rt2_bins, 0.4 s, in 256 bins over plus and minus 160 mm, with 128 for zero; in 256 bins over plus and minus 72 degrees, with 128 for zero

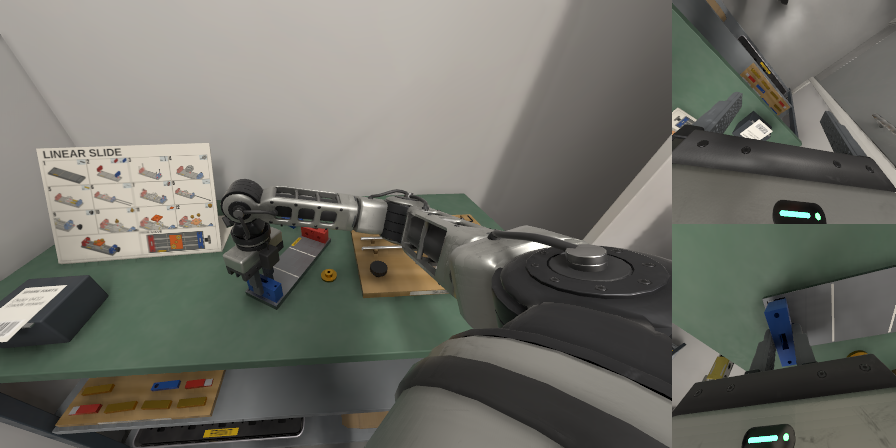R 452 -164 44, -1 3 -100, 35 -94 -4, 24. L 420 262 301, 0 0 -100, 0 100 0, 110. Base. Head -43 36. Camera 104 -59 445, 59 -55 -59, -68 -73 0

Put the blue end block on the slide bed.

0 128 129 127 126 128 128 255 128 128 128 128 128 128 0 128 128 128 128 128
